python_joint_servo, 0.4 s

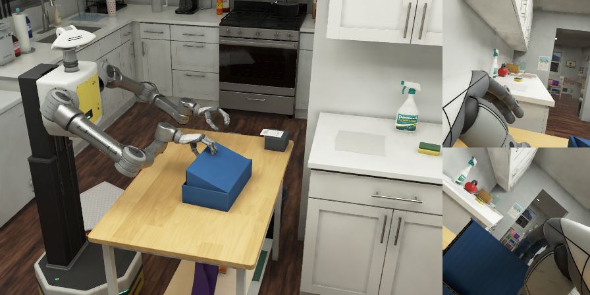R joints 59 21 -85 98 -15 -91 97, 669 51 137, 60 -7 -80, 80 1 60, 58, tips 12 13 134, 25 88 135, 6 87 135, -12 83 132. L joints 16 58 -37 107 -23 -26 129, 681 286 182, 59 -58 -56, -80 -41 -43, 35, tips 14 -25 134, 25 -76 135, 7 -77 135, -12 -77 131. Torso joints 744. Base. Camera 1169 -2017 1245, -18 87 -45, 98 21 0
right.servo_j([1.021, 0.362, -1.476, 1.713, -0.258, -1.592, 1.701])
right.gripper.move(0.058)
right.move_thumb(0.012, 0.013, 0.134)
right.move_index(0.025, 0.088, 0.135)
right.move_middle(0.006, 0.087, 0.135)
right.move_ring(-0.012, 0.083, 0.132)
left.servo_j([0.286, 1.013, -0.643, 1.875, -0.410, -0.456, 2.254])
left.gripper.move(0.035)
left.move_thumb(0.014, -0.025, 0.134)
left.move_index(0.025, -0.076, 0.135)
left.move_middle(0.007, -0.077, 0.135)
left.move_ring(-0.012, -0.077, 0.131)
torso.move(0.744)
base.move(0.000, 0.000, 0.000)

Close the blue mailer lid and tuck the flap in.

right.servo_j([1.011, 0.361, -1.494, 1.698, -0.297, -1.580, 1.718])
right.gripper.move(0.043)
right.move_thumb(0.011, 0.019, 0.134)
right.move_index(0.025, 0.083, 0.135)
right.move_middle(0.006, 0.086, 0.135)
right.move_ring(-0.012, 0.082, 0.131)
left.servo_j([0.286, 1.013, -0.643, 1.874, -0.410, -0.456, 2.254])
left.move_thumb(0.014, -0.025, 0.133)
